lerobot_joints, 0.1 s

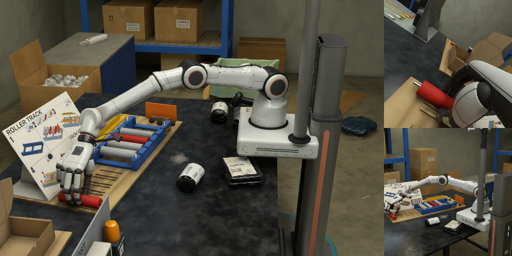R joints -26 72 43 42 56 -102, 733 514 43, 3 21 -98, 17 96 21, 40, tips 22 36 176, 33 97 178, 9 98 178, -14 57 94, -30 56 84. Torso joints 521. Base. Camera 150 1877 977, 12 -90 -42, -99 -13 0
{"j1.pos": -26.2, "j2.pos": 71.6, "j3.pos": 43.0, "j4.pos": 41.9, "j5.pos": 55.5, "j6.pos": -102.0, "grip.pos": 29, "thumb_x.pos": 21.6, "thumb_y.pos": 36.3, "thumb_z.pos": 176.2, "index_x.pos": 33.4, "index_y.pos": 97.0, "index_z.pos": 177.7, "middle_x.pos": 8.6, "middle_y.pos": 97.6, "middle_z.pos": 177.6, "ring_x.pos": -13.9, "ring_y.pos": 56.7, "ring_z.pos": 94.2, "little_x.pos": -30.4, "little_y.pos": 55.6, "little_z.pos": 84.5, "t1.pos": 521.3, "forward.pos": 0.0, "left.pos": 0.0, "turn_left.pos": 0.0}

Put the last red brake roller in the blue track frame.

{"j1.pos": -26.2, "j2.pos": 71.5, "j3.pos": 43.2, "j4.pos": 42.0, "j5.pos": 55.4, "j6.pos": -102.2, "grip.pos": 28, "thumb_x.pos": 21.6, "thumb_y.pos": 37.9, "thumb_z.pos": 176.3, "index_x.pos": 33.4, "index_y.pos": 95.0, "index_z.pos": 177.7, "middle_x.pos": 8.6, "middle_y.pos": 95.1, "middle_z.pos": 177.6, "ring_x.pos": -13.9, "ring_y.pos": 57.1, "ring_z.pos": 93.7, "little_x.pos": -29.8, "little_y.pos": 55.6, "little_z.pos": 83.8, "t1.pos": 521.3, "forward.pos": -0.2, "left.pos": 0.0, "turn_left.pos": 0.0}
